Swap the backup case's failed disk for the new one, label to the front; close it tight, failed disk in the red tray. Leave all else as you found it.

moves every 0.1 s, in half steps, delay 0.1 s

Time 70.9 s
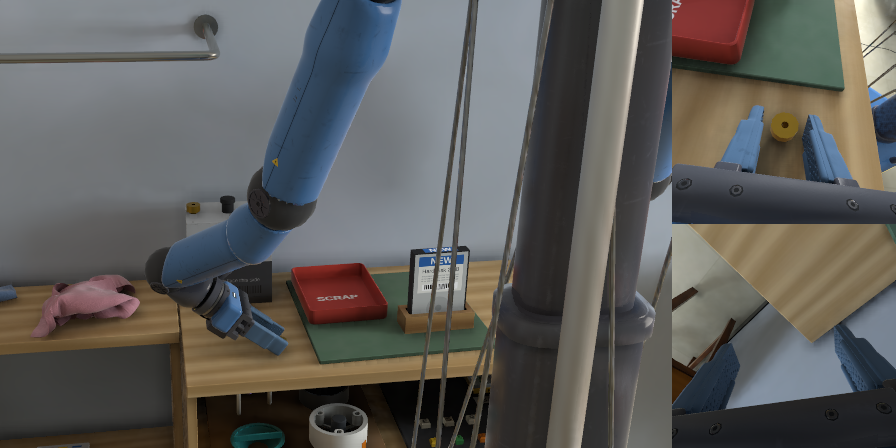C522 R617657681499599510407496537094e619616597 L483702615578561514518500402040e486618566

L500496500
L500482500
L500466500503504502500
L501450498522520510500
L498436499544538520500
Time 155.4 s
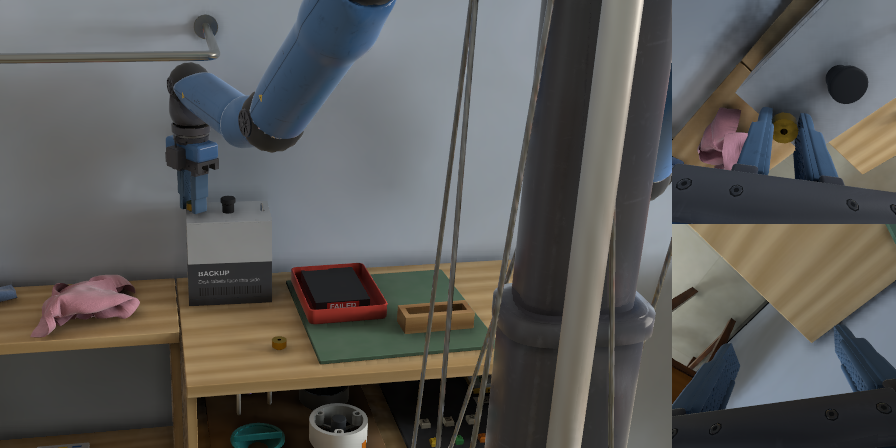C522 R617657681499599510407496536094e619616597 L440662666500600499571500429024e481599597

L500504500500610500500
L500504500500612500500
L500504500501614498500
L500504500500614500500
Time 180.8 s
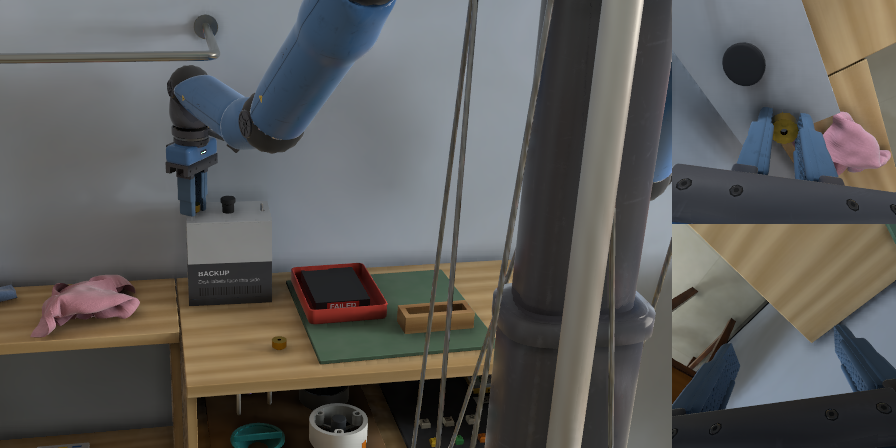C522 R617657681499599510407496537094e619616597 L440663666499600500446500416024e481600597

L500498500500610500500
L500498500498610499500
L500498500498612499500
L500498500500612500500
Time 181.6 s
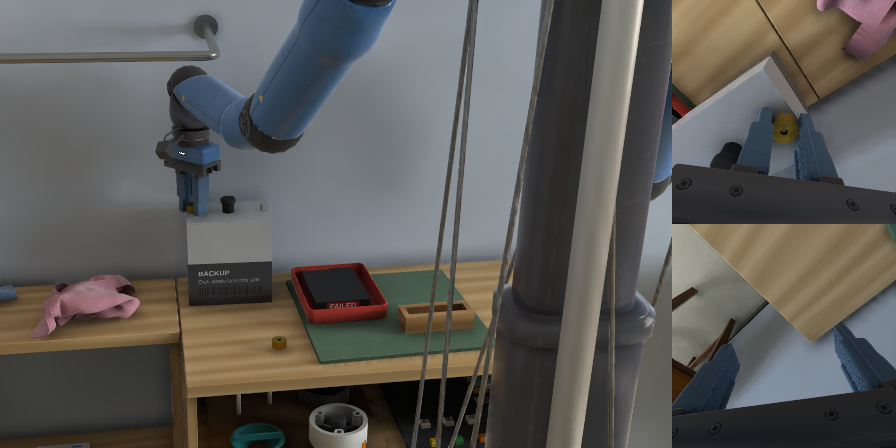C522 R617657681499599510407496537094e619616597 L440663666500600500424500565024e481600597

L498498499500610500500
L498498499500610500500
L500498500500610500500
L500500500500610500500
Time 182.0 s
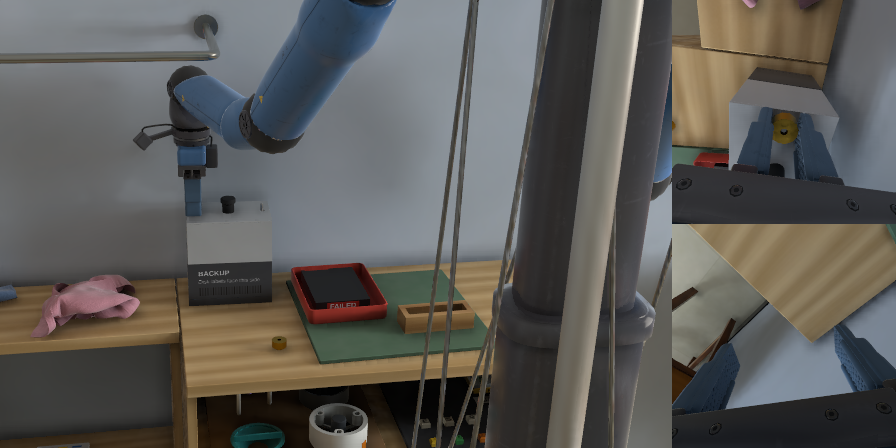C522 R617657681499599510407496537094e619616597 L440663666500600500498500600024e481600597

L500500500500610500500
L500500500500602500500
L500500500500564500500
L500498500500522500500
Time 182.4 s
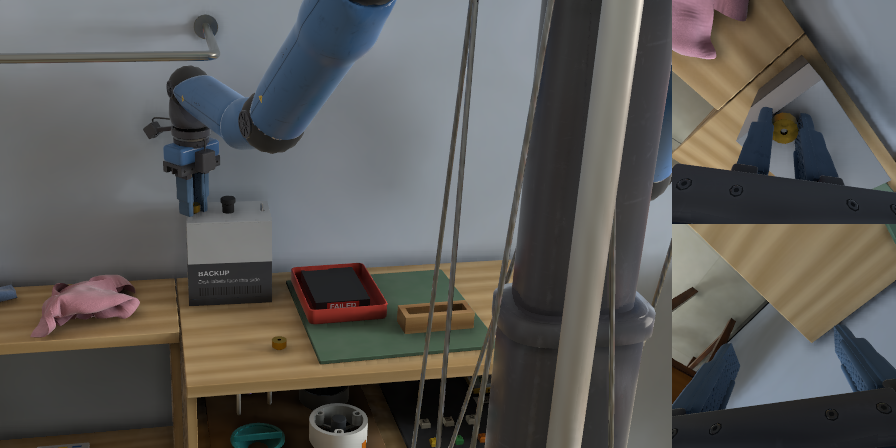C522 R617657681499599510407496536094e619616597 L440664666500600501568500573024e481600597

hold
hold
L500498500499500502510
L500498500500500500508
L500500500500500500500
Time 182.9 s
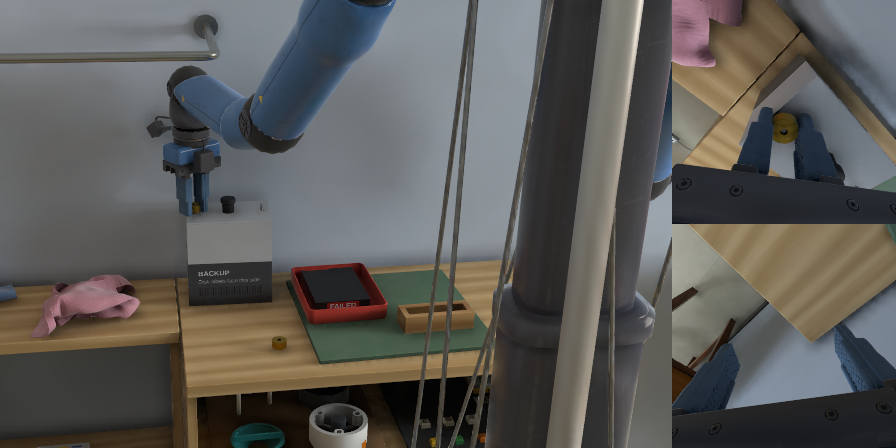C522 R617657681500599510407496537094e619616597 L440664666500600500571500570024e481600597

hold
L501500498500476500500
L500498500500434500500
L498500499500408500500
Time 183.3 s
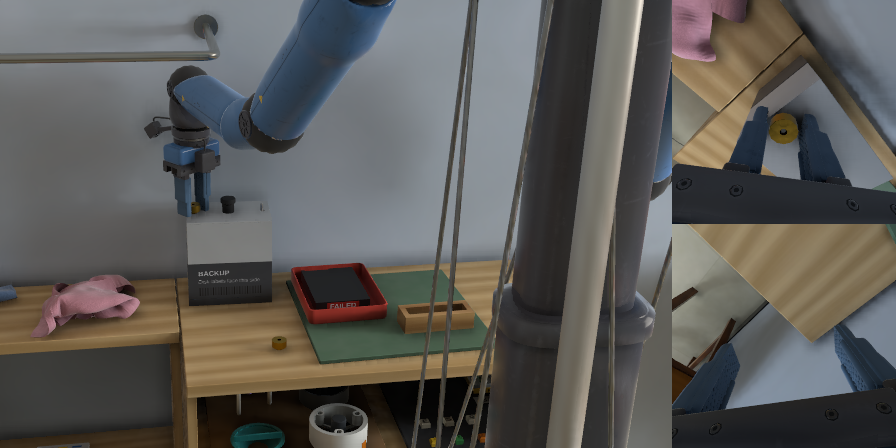C522 R617657681499599510407496537094e619616597 L440663666500600501560500580032e481600597

L500500500500400500500
L501500498500398500500
L501498498500398500500
L501500498500398500500
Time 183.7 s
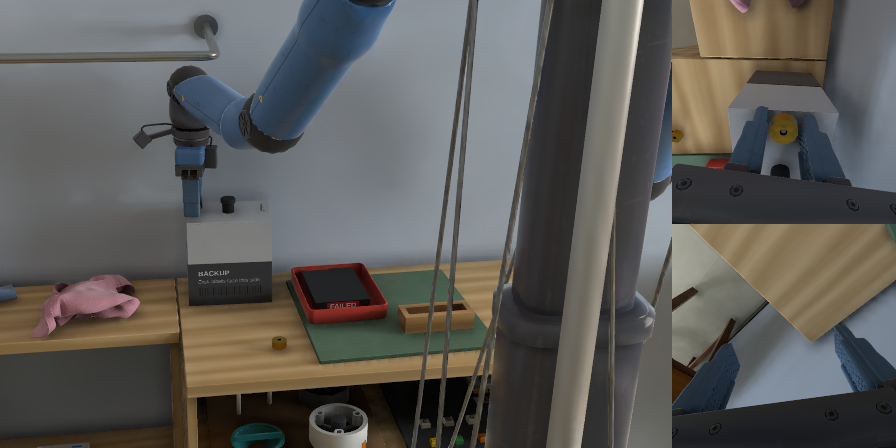C522 R617657681499599510407496537094e619616597 L440663666500600500488500599032e481600597

L500500500500398500500
L500500500500398500500
L500498500500398500500
L500498500500398500500
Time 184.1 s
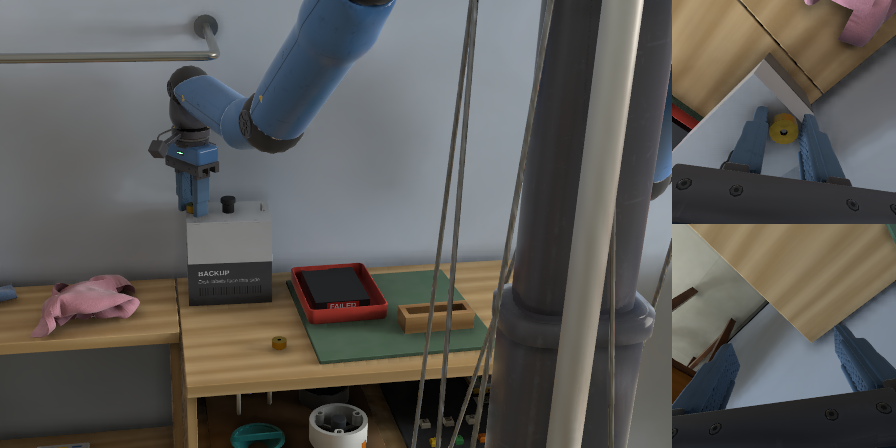C522 R617657681499599510407496537094e619616597 L440664666500600500421500561032e481600597

L500498500500398500500
L501500498500398500500
L500500500500398500500
L500500500500398500500
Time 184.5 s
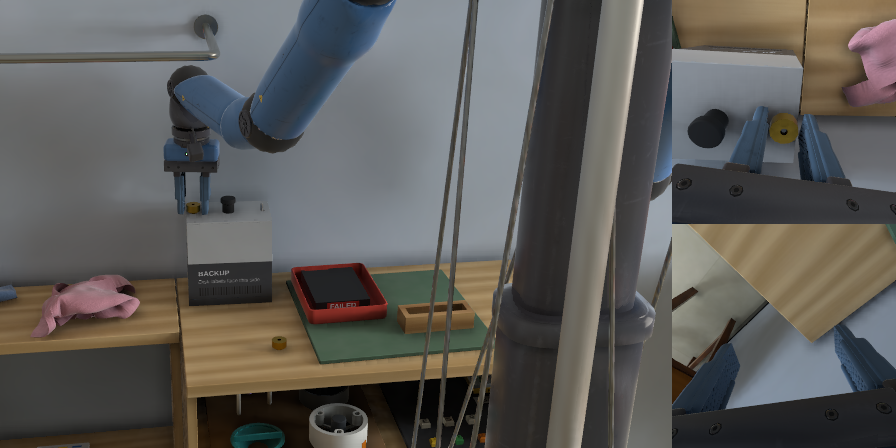C522 R617657681499599510407496537094e619616597 L440664666500600500401500488032e481600597

L500498500500398500500
L501498498500422500500
L500500500500464500500
hold
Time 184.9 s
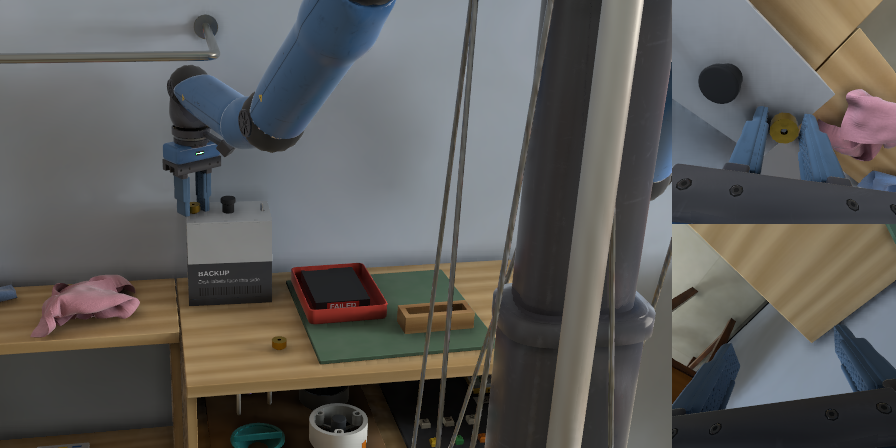C522 R617657681499599510407496537094e619616597 L440663666500600500428500431032e481599597

hold
hold
L500498500500500500480
hold
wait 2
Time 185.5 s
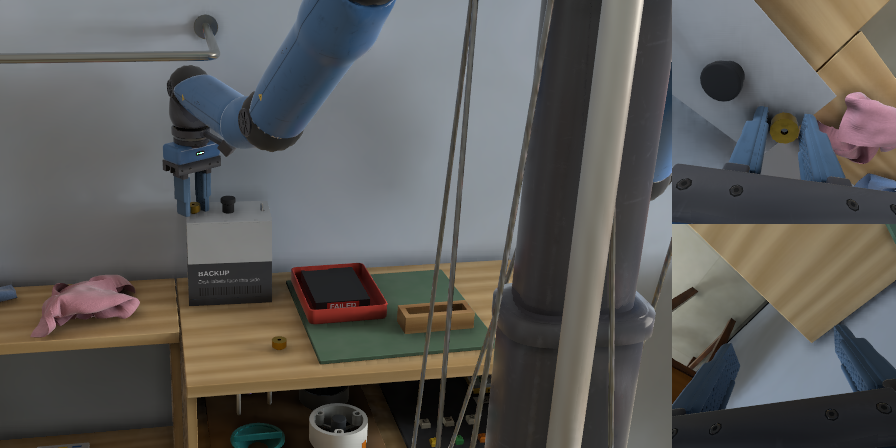C522 R617657681499599510407496537094e619616597 L440663666500600500429500430030e481599597

hold
hold
L501498498502526501500
L501498498501570498500
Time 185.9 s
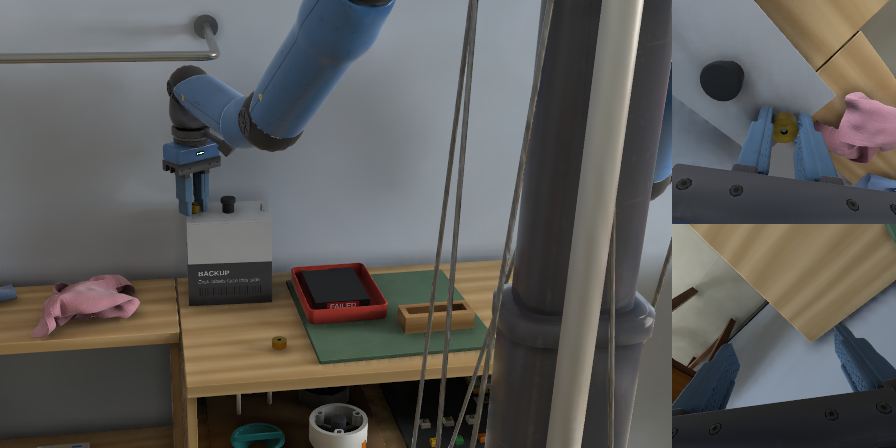C522 R617657681500599510407496537094e619616597 L440663666500600500427500432024e481599597

L501498498500600500500
L501498498500610500500
L501498498500610500500
L501498498500610500500
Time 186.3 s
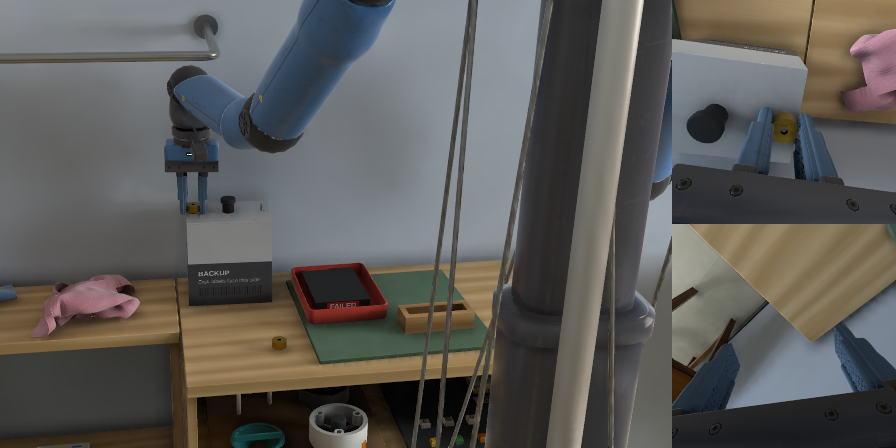C522 R617657681500599510407496537094e619616597 L440663666500600500400500500024e481600597

L501498498500610500500
L499498497500610500500
L499498497500610500500
L499498497500612500500
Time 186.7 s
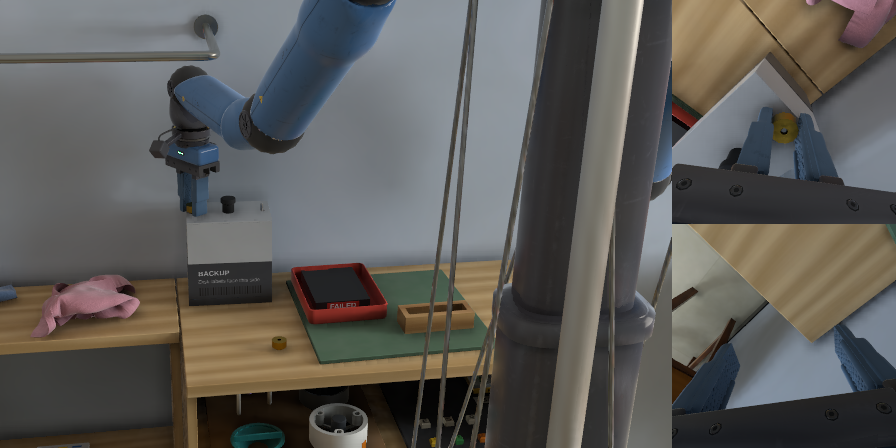C522 R617657681499599510407496537094e619616597 L440664666500600500434500575024e481600597

L498498499500600500500
L498498499498580499500
L498498499500554500500
L498498499500526500500
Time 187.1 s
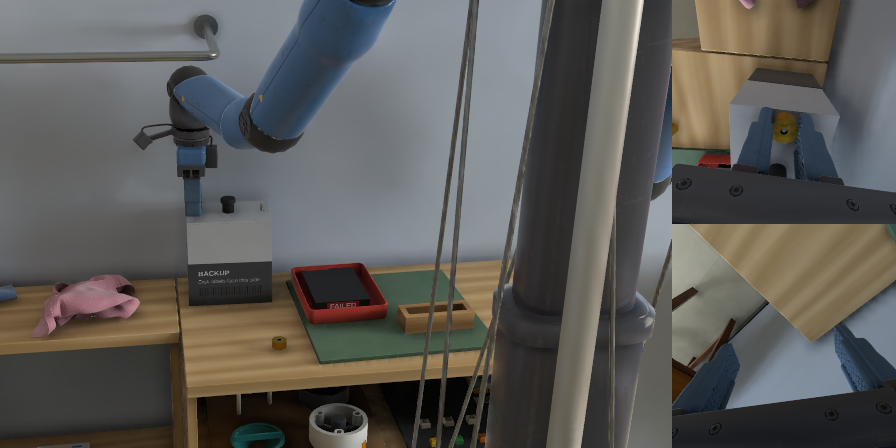C522 R617657681499599510407496537094e619616597 L440664666500600500495500600024e481600597

hold
hold
L498498499500514500500
L498498499500530500500
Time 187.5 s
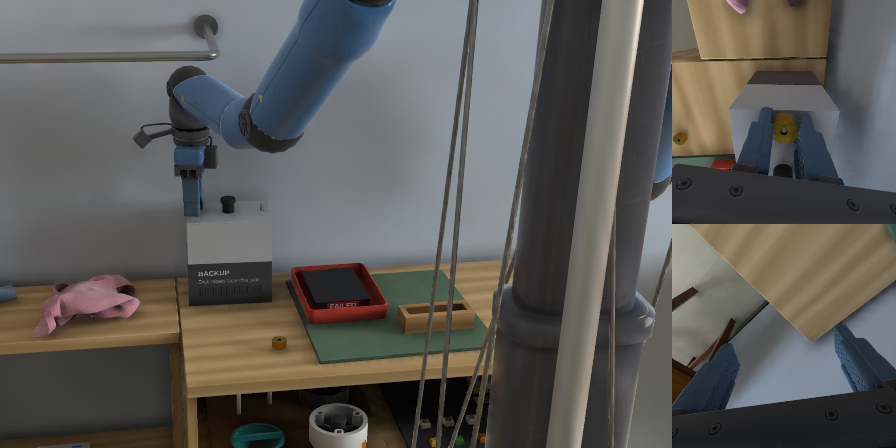C522 R617657681499599510407496537094e619616597 L440664666500600500503500600024e481600597

L500498500500548500500
L501498498500556500500
L501498498500538500500
hold
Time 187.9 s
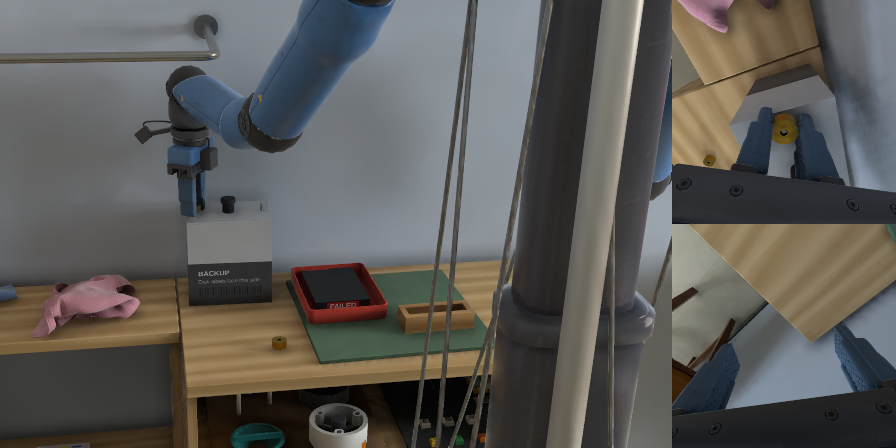C522 R617657681500599510407496536094e619616597 L440664666500600500535500594025e481600597

hold
L501498498500502500513
hold
hold
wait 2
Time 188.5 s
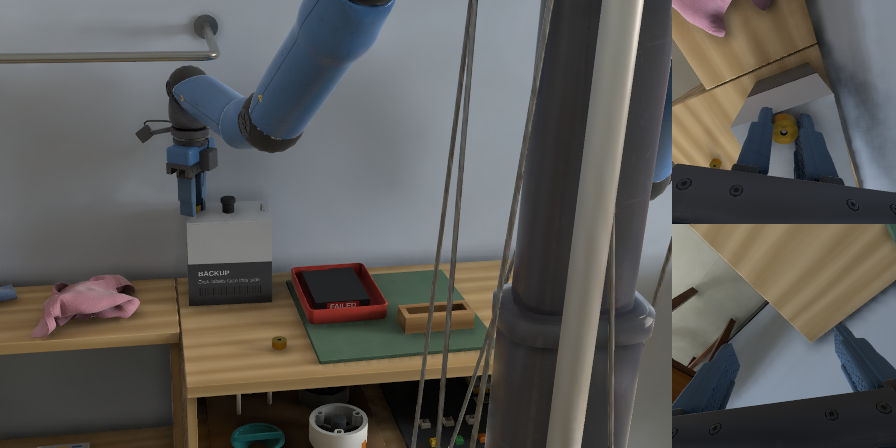C522 R617657681500599510407496537094e619616597 L440663666500600500538500593030e481600597

hold
L500498500
L500484500
L501468498500498500500
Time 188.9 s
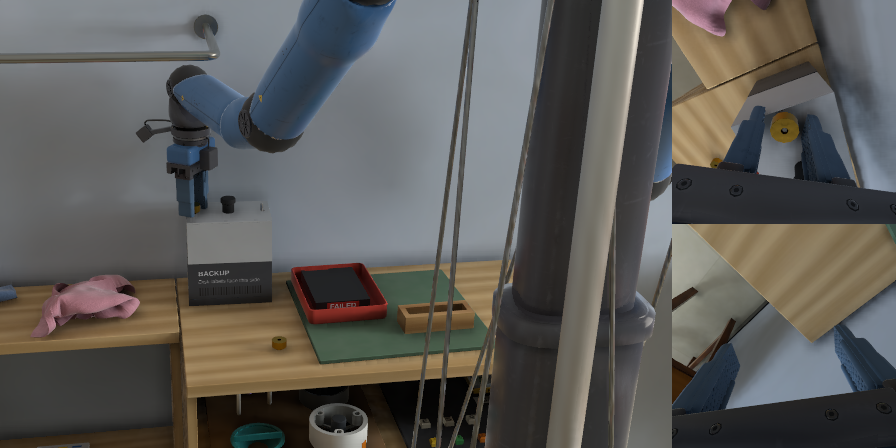C522 R617657681499599510407496537094e619616597 L440663666500600500538500593038e481600597

L509462489500488500500
L517466478500474500500
L534488460500448500500
L549516441500426500500
